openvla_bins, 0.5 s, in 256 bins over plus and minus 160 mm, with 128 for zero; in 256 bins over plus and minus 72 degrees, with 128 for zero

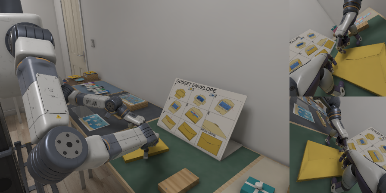R 8 242 870, 5 83 56, 13 -56 82, 37, tips 15 11 114, 15 83 114, 6 43 74, -10 40 66, -21 39 60. L -18 208 974, 28 93 22, -88 16 45, 37, tips 15 -11 113, 15 -83 114, 6 -44 74, -10 -40 66, -21 -39 60. Base. Camera 547, -2 -94 -34

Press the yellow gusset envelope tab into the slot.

128 109 60 133 125 126 99 128 128 128 128 128 128 128 128 128 128 128 128 128 128 128 71 77 147 126 128 124 98 128 128 128 128 128 128 128 128 128 128 128 128 128 128 128 128 128 128
